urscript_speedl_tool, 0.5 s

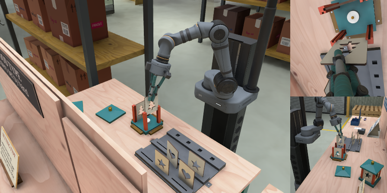R 11 705 1074, -29 93 -23, 35 33 88, 9. Base. Camera 914, -1 54 84, 100 3 0

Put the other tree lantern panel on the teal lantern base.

speedl(in_tool([-0.030, 0.044, 0.123, 0.01, -0.03, -0.09]), a=5)
rq_move(255)
set_base([0.000, 0.000, 0.000])
